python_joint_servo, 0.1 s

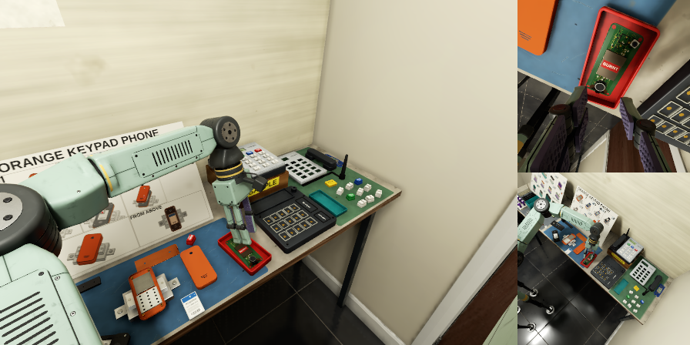R joints -17 108 91 94 53 90 76, 601 -285 882, -33 -4 -94, 45 -89 -12, 36. Torso joints 588. Base. Head -36 33. Camera 228 -52 1338, 68 -49 -55, -59 -81 0
arm.servo_j([-0.296, 1.890, 1.594, 1.639, 0.922, 1.570, 1.333])
arm.gripper.move(0.036)
torso.move(0.588)
base.move(0.000, 0.000, 0.000)
head.move(-0.627, 0.578)

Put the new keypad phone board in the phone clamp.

arm.servo_j([-0.392, 1.915, 1.533, 1.722, 0.904, 1.457, 0.918])
